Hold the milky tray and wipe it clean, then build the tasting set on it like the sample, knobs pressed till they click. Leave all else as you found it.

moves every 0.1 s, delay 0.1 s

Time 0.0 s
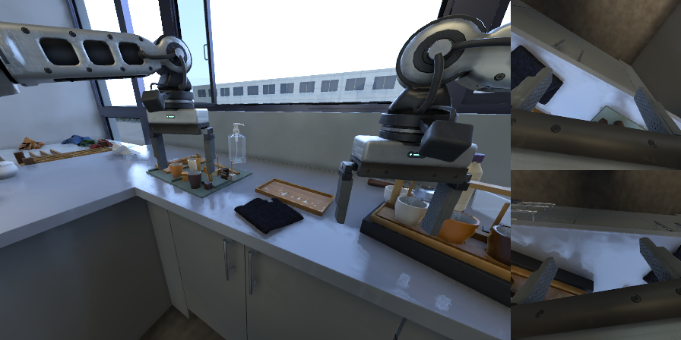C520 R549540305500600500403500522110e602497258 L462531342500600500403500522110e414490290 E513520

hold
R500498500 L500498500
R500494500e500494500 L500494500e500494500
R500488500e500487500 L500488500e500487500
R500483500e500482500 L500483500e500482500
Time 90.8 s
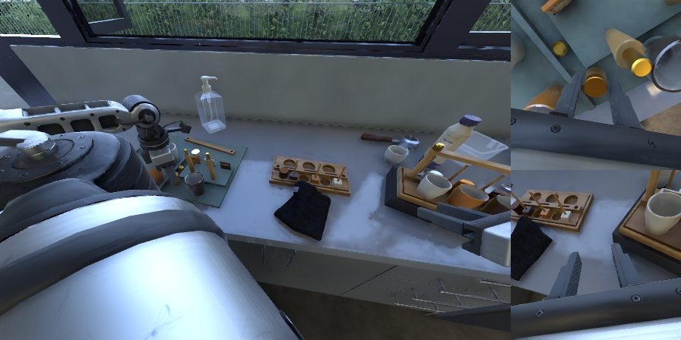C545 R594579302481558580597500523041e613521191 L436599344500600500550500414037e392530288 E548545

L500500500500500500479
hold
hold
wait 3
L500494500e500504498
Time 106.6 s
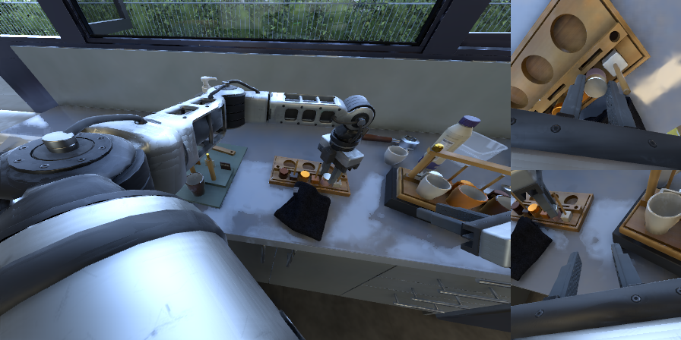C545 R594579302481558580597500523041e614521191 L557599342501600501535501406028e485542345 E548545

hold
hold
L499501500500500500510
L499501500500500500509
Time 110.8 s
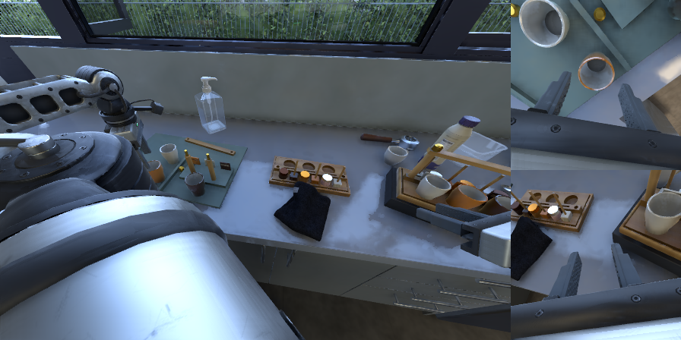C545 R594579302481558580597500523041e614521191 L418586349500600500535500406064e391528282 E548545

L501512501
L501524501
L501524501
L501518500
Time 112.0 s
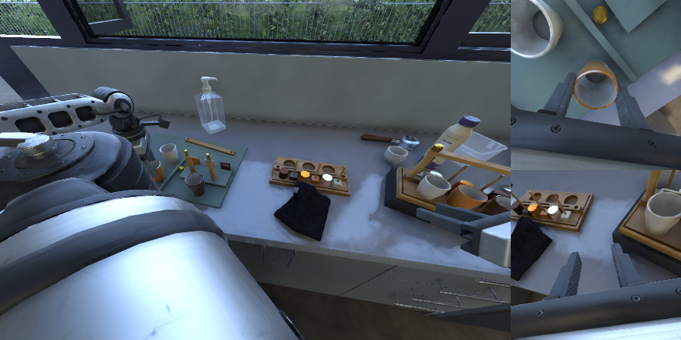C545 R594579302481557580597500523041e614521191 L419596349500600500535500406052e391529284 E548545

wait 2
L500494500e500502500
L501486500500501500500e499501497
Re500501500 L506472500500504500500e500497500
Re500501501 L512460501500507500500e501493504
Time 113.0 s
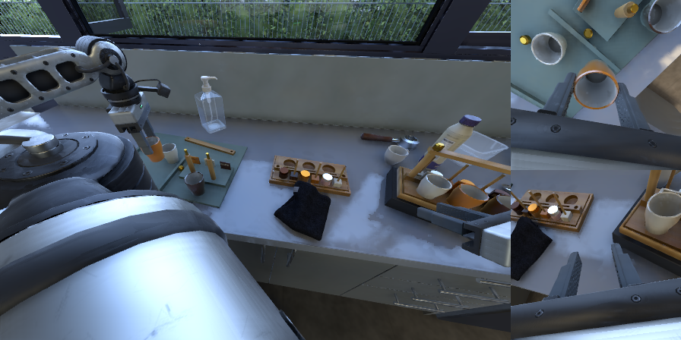C545 R594579302481557580597500523041e614521191 L430569350500600500517500401052e392525290 E548545

L542468504500513500500e510475529
L548476505500512500500e513479534
L552485505500512499500e517488539
L553491505500513499500
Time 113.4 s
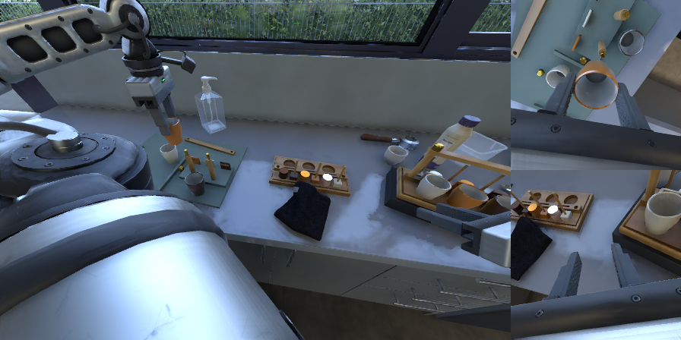C545 R594579302481558580597500523041e613521191 L450558352500600500498500400052e398517305 E548545

L554496505500513499500
L554499505500512500500
L554501505500512500500
L554502506500512499500
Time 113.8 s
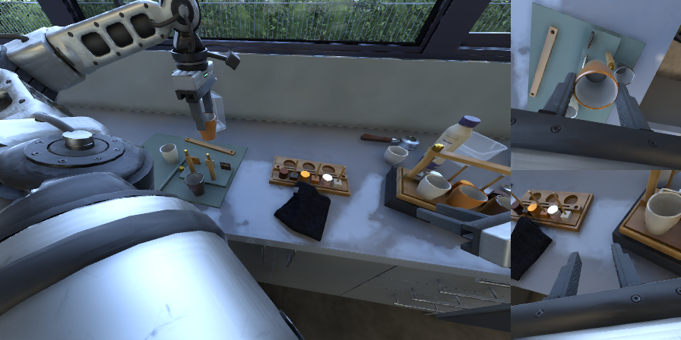C545 R594579302482558580597500523041e614521191 L474557354500600500479500402052e411523326 E548545

L553505506500512499500
L553508505500512500500
L553512505500512500500e550518529
L552516505500513500500e544512521
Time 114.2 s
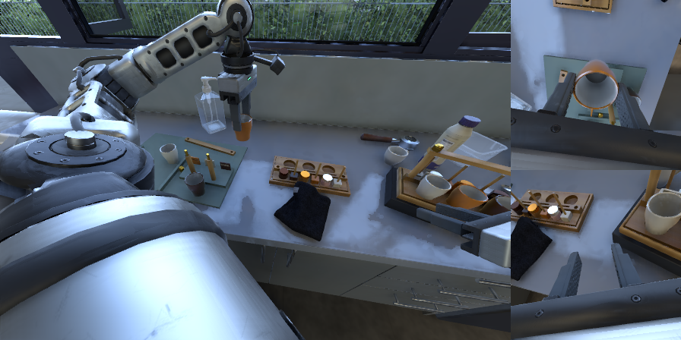C545 R594579302482558580597500523041e613521191 L498561356500600499461499408052e433533342 E548545

L550519505501513499500e542507516
L549523504501512499500e539505512
L548525504501512499500e538505509
L547526505500513499500e540505507
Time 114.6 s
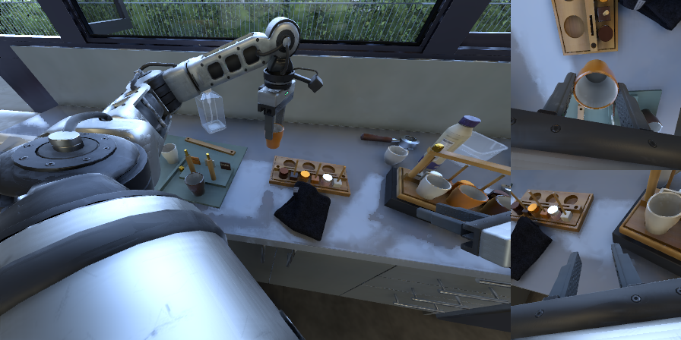C545 R594579302481558580597500523041e614522191 L519571358500600500444500417052e451537347 E548545

L547527505500513500500
L546528505501512500500
L543528505501512499500
L538527504500511499500
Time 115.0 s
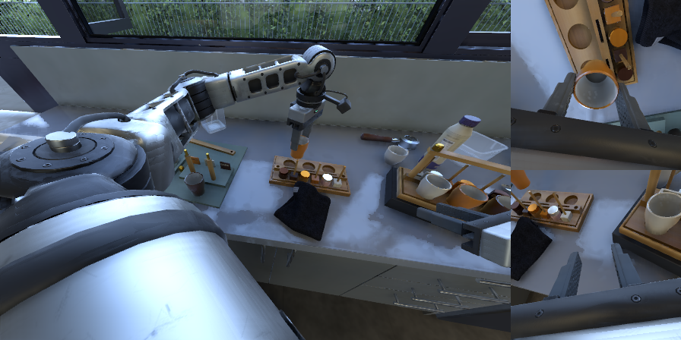C545 R594579302481557580597500523041e613521191 L540582360500600500429500429052e469540348 E548545

L527523503500508499500
L517519503501505499500
L507511502
hold
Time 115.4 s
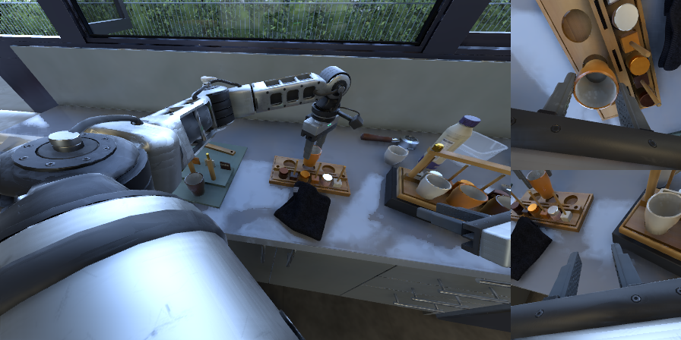C545 R594579302481558580597500523041e614521191 L548590361501600500424501435052e477543347 E548545

L499500501500500500500
hold
hold
L500502500
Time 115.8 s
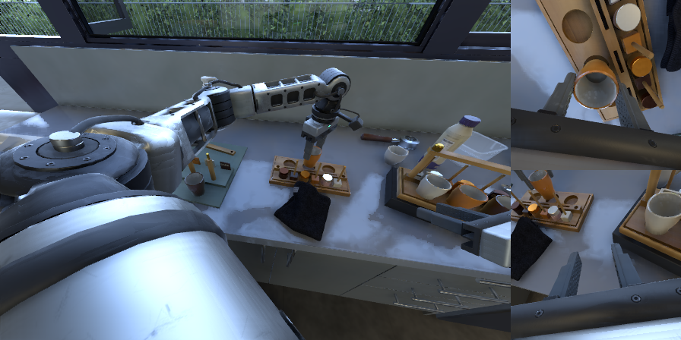C545 R594579302481558580597500523041e614521191 L548590361500600500424501435052e477543347 E548545

L501504500
L501505500
L500505500
L499505500
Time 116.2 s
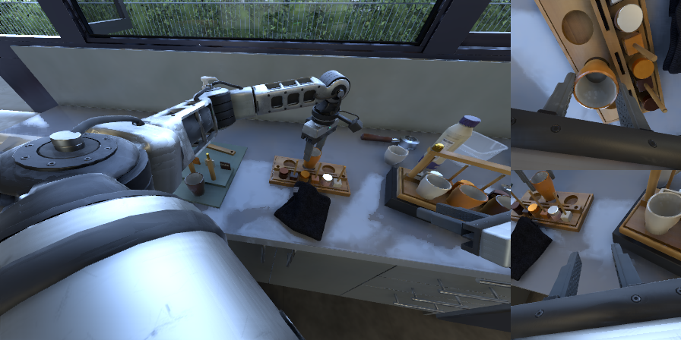C545 R594579302481558580597500523041e614521191 L548592361501600500424501435052e477544346 E548545

L499505500
L500504500
L500504500
L500504499
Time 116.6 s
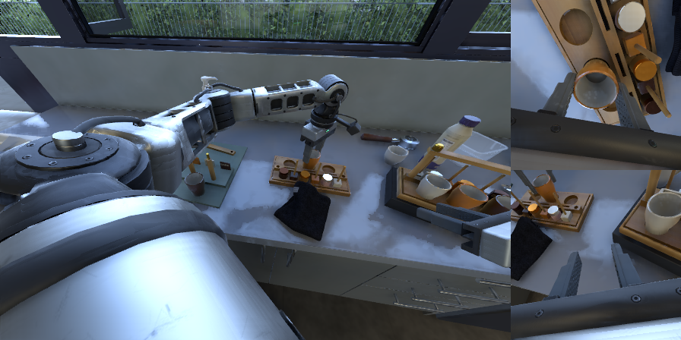C545 R594579302481558580597500523041e614521191 L548594361500600500424501435052e477545346 E548545

L500504500
L500504500
L500505500
hold
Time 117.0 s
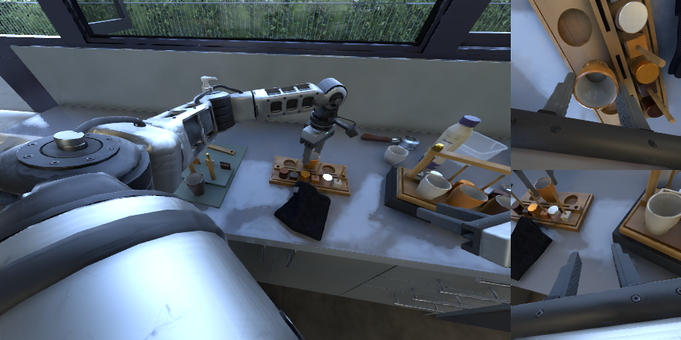C545 R594579302481558580597500523041e614521191 L548596361501600500424501435052e477545346 E548545

L500501500
hold
hold
L500501500500500500511
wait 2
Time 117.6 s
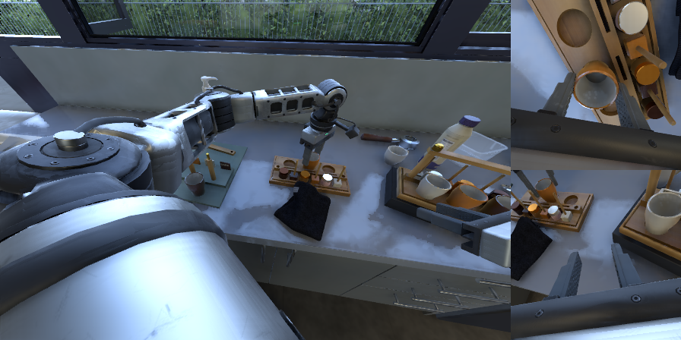C545 R594579302481557580597500523041e614521191 L548596361500600500424501435063e477546346 E548545

hold
L500498500
L500489500
L496479501
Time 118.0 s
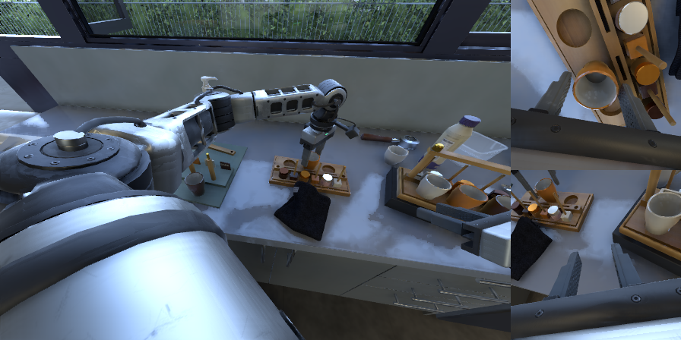C545 R594579302481558580597500523041e614521191 L548595361500600500424501435063e477545346 E548545

L482474502
L466476503
L455484504
L450492505
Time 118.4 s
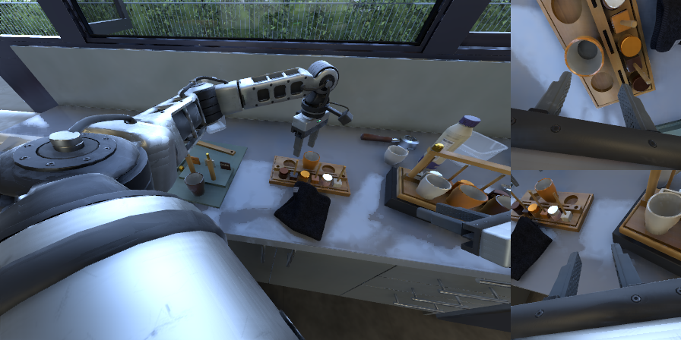C545 R594579302481557580597500523041e614521191 L535585362501600501424501435063e464541348 E548545

L448497505
L448499505
L448499504
L449499504
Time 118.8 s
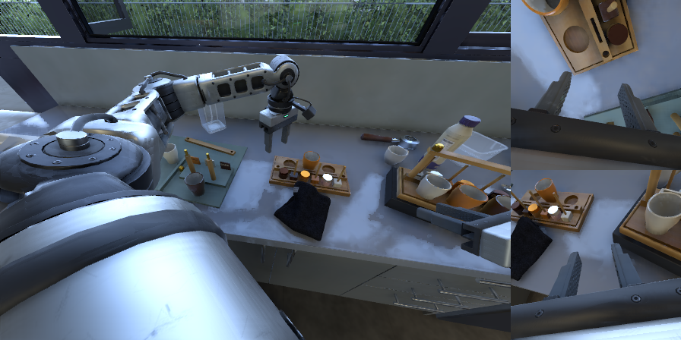C545 R594579302481557580597500523041e614522191 L512584364501600501424501435063e442538345 E548545

L449499505500500501500
L448499505
L448499505
L449499505
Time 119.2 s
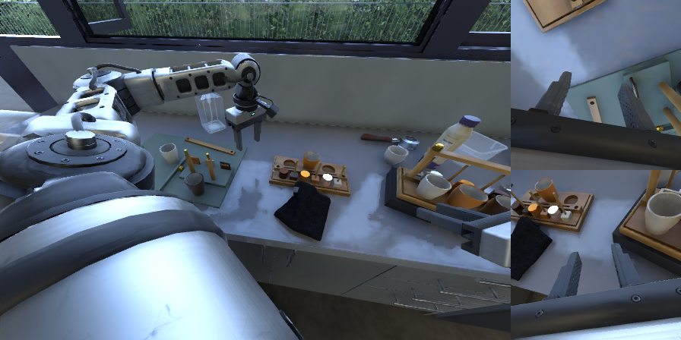C545 R594579302481557580597500523041e614522191 L489584367501600501424501435063e423532336 E548545

L449499505
L448499505
L448498504
L448498504
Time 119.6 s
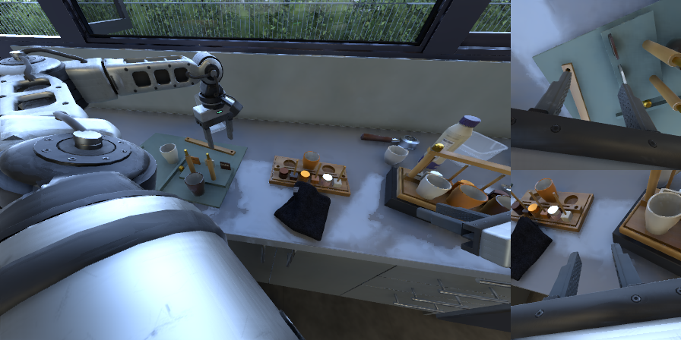C545 R594579302481557580597500523041e614522191 L467583369501600500424501435063e409523324 E548545

L449499505500500501500e481488474
L449499505
L449499505
L448500505
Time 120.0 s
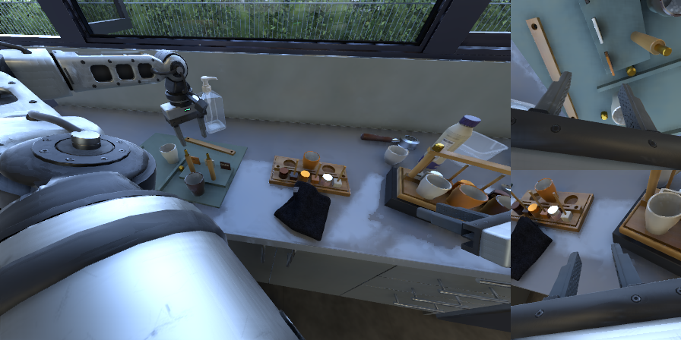C545 R594579302481557580597500523041e614521191 L444583371500600500424501435063e402518313 E548545

L451501504
L457503504
L468506503
L479507502
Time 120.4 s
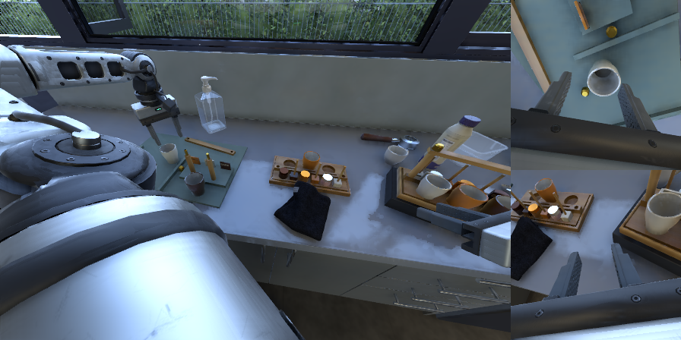C545 R594579302481557580597500523041e614521191 L426584373501600500424501435063e399515307 E548545

L490504501
hold
hold
L502512499499500501500
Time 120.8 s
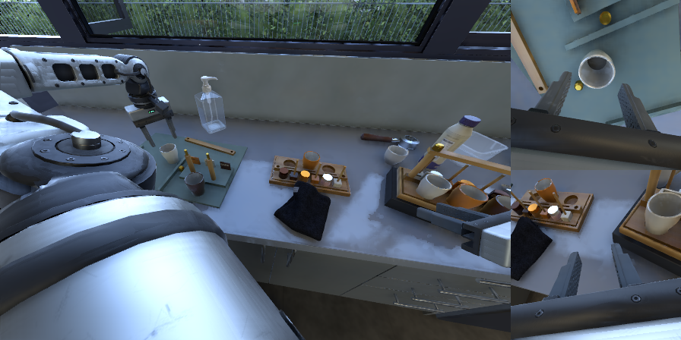C545 R594579302481557580597500523041e614521191 L423585373500600500424501435063e399515306 E548545

L503524497e501506505
L502525498
L501518500
L500511500
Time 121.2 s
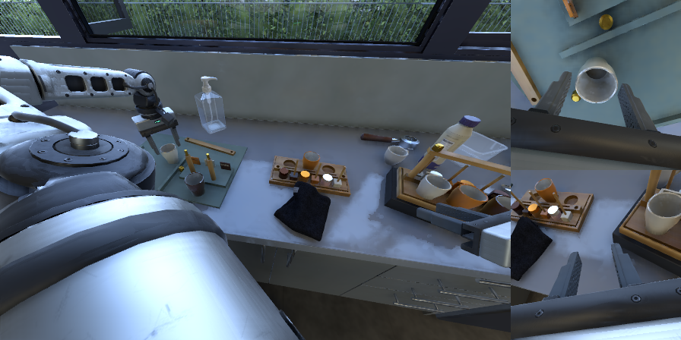C545 R594579302481558580597500523041e614521191 L424595372500600499424499435063e399517308 E548545

L500505500
hold
hold
L500500500500500500478
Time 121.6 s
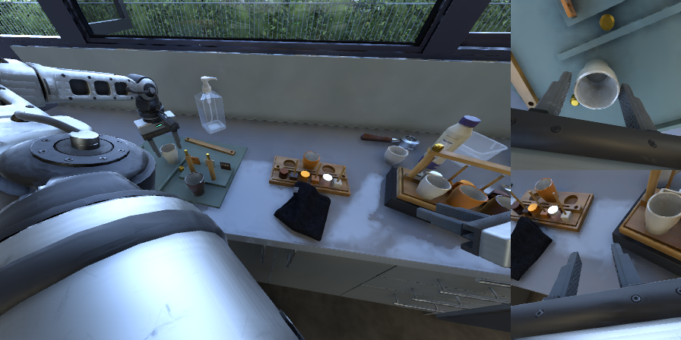C545 R594579302481558580597500523041e614521191 L424596372500600500424499435063e400517309 E548545

hold
hold
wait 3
L500494500
L500486499
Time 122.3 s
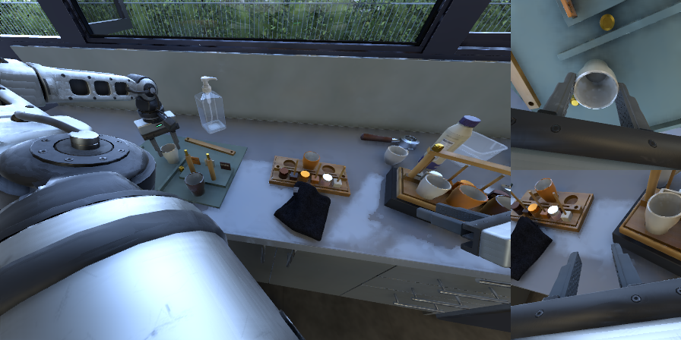C545 R594579302481558580597500523041e614522191 L424596372500600500424499435052e400517308 E548545

L502471499
L506457499
L514452499e499498497
L523453498
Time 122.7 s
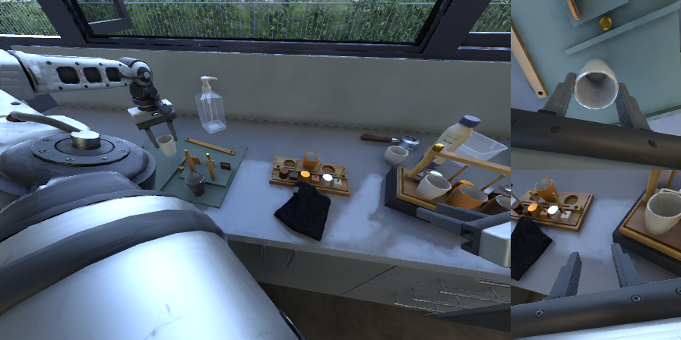C545 R594579302481557580597500523041e614521191 L426581372500600500424500435052e399515306 E548545

L535461497
L544470495
L550478495
L553483495
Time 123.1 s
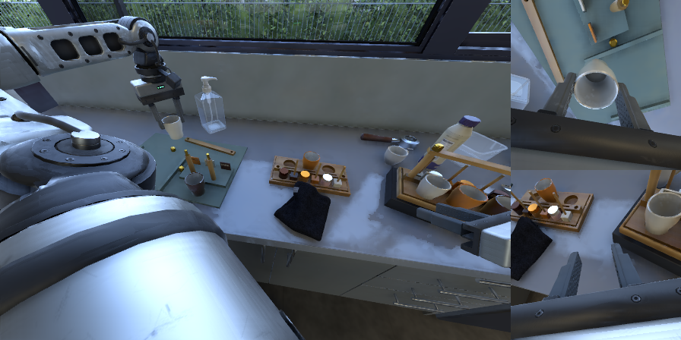C545 R594579302481558580597500523041e614521191 L442565370499600500424499435052e402516312 E548545

L554488495500500499500
L554492495
L555495495
L555499494
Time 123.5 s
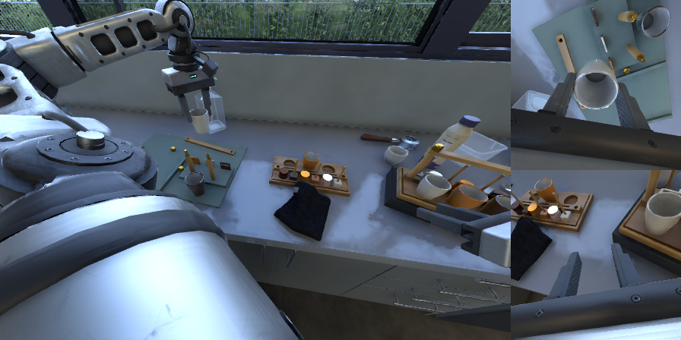C545 R594579302482558580597500523041e614521191 L466560368499600500424499435052e412523327 E548545

L555502494
L555504495
L555505495e545521527
L555506495e544511522
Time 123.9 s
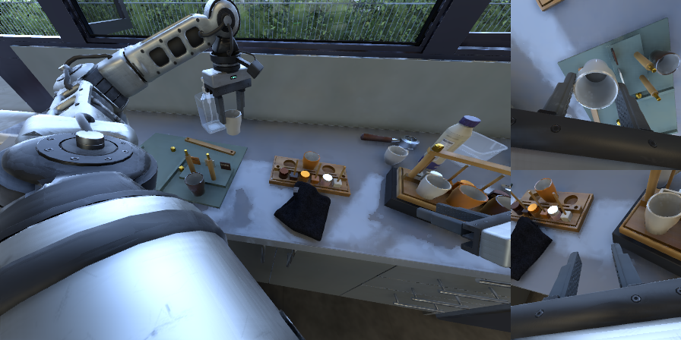C545 R594579302482558580597500523041e614521191 L490561365499600500424499435052e431534341 E548545

L555507494500500499500e544504518
L555507494e544497515
L555508494e544491512
L554507495e544488509
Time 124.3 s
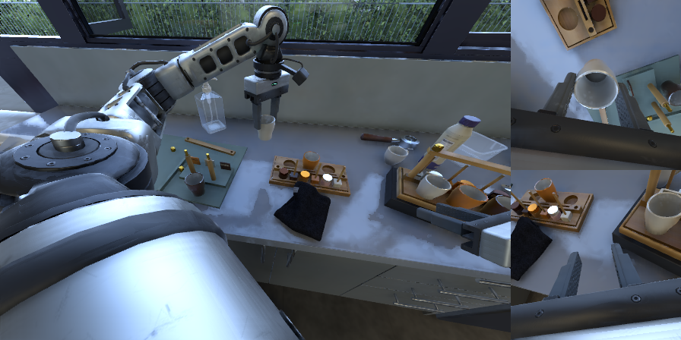C545 R594579302482558580597500523041e614521191 L514564363499600499424499435052e451533348 E548545

L554507495e546489506
L554508495
L555509494
L554511494
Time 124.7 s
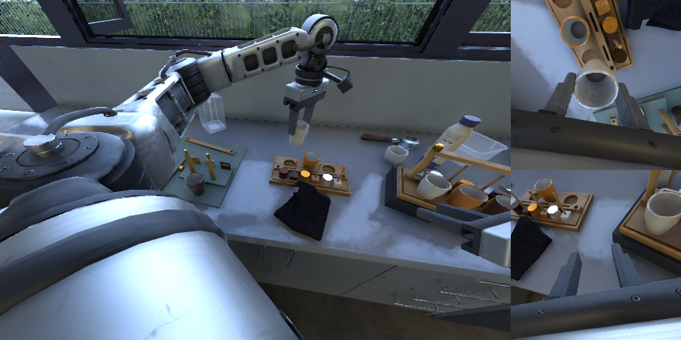C545 R594579302481558580597500523041e613521191 L538567360499600500424499435052e472531349 E548545

L551517495
L547525496
L536535497
L525540498499500499500
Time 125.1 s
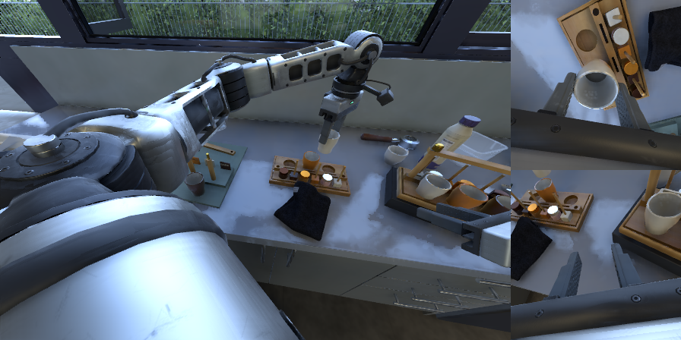C545 R594579302482558580597500523041e613521191 L560576358499600500424499435052e491534344 E548545

L513536499
L504527500
L500514500
L499505500500500500500
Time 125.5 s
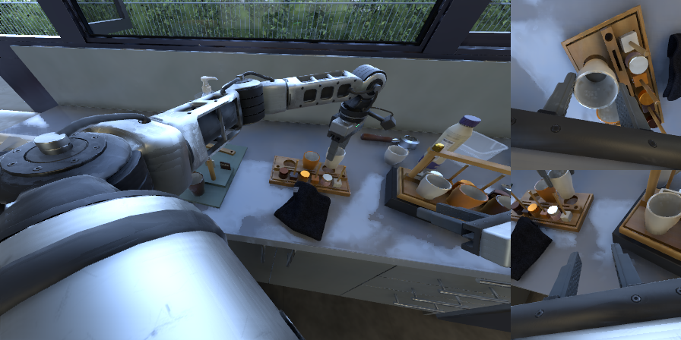C545 R594579302481558580597500523041e613521191 L565590357500600499424499435052e494539342 E548545

hold
hold
hold
L500499500
L500501501
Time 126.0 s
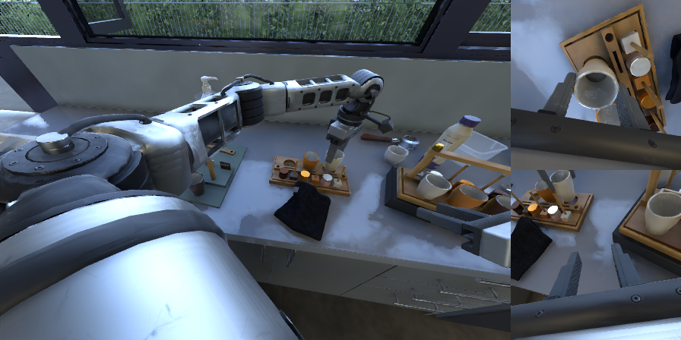C545 R594579302481558580597500523041e614521191 L565590357500600499424499435052e494539342 E548545

L500503501
L500505500501500501500
L500505500
L500505500
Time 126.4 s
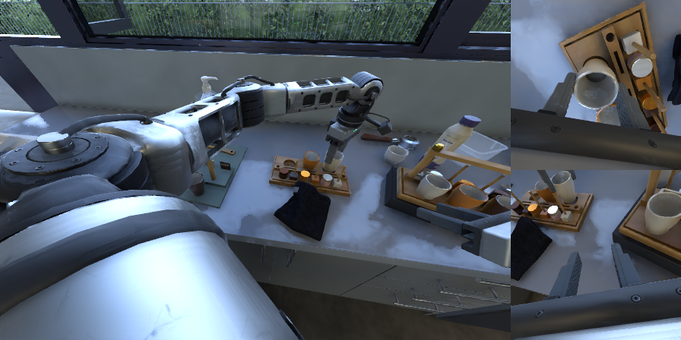C545 R594579302481558580597500523041e614521191 L565592357499600500424499435052e495540342 E548545

L500504500
L500504500
L500505500
L500505500
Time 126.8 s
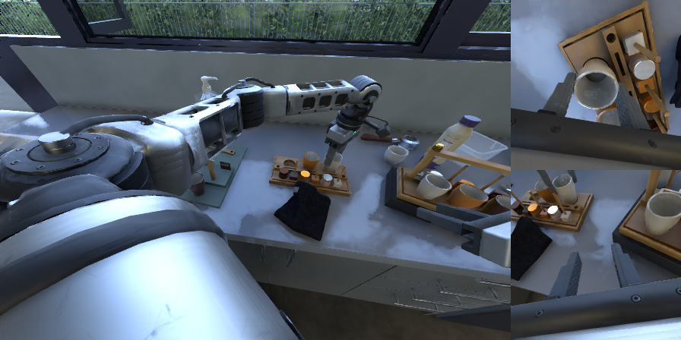C545 R594579302481557580597500523041e614521191 L565594358499600500424499435052e495540342 E548545

L500504500
L500504500
L500504499
L500504500
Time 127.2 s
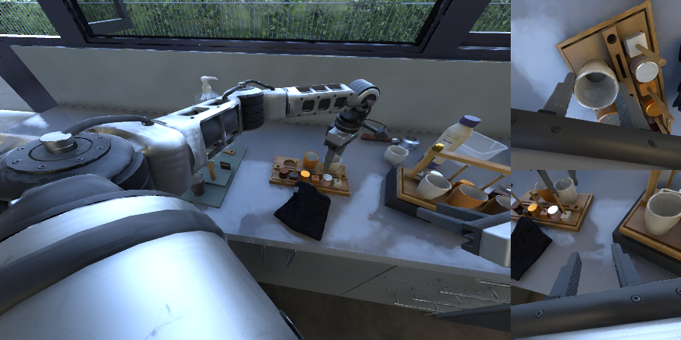C545 R594579302481557580597500523041e614521191 L565596357499600500424499435052e495541342 E548545

hold
hold
L500502500500500500511
hold
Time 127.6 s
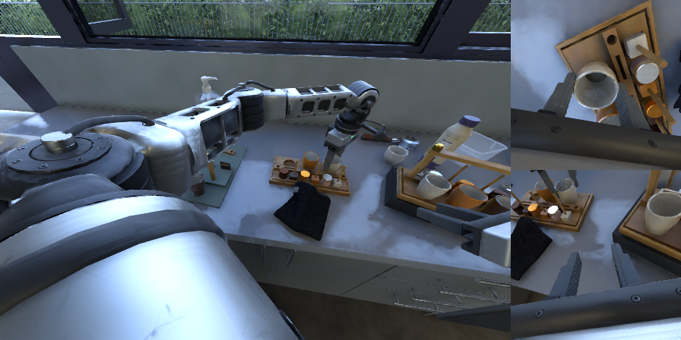C545 R594579302481557580597500523041e614521191 L565596357499600500424499435062e495542342 E548545

L500501500
L500493500
L500482500
L497470498
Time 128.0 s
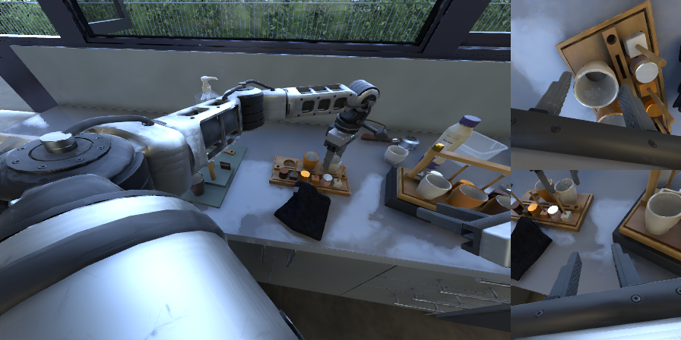C545 R594579302481558580597500523041e614521191 L565593357499600500424499435063e495540342 E548545

L490460494500501500500
L479461487500503500500
L468471480500504500500
L460483476499504500500
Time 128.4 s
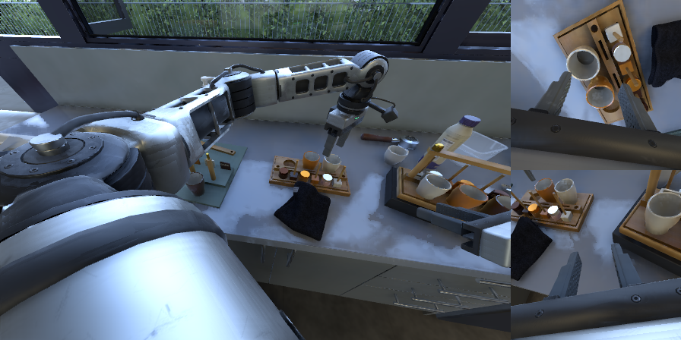C545 R594579302481557580597500523041e614521191 L556578352499600501421500438063e485535346 E548545

L457491474499504500500
L455497473499504500500
L455500472499505501500
L455501473500505501500
